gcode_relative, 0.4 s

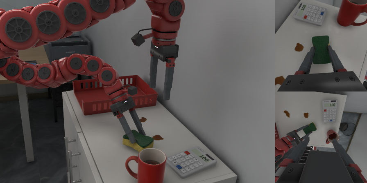R 647 -299 256, 0 0 -100, 0 -100 0, 80. L 627 -207 42, 30 -51 -81, -86 -51 0, 45. Camera 296 -948 565, 37 84 -40, 92 -38 5

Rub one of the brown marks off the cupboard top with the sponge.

T1 G91 G1 X-0.3 Y-0.1 Z0.1
T2 G91 G1 X61.0 Y14.3 Z-11.8 A0.1 B-0.1 C-0.1 S41.6
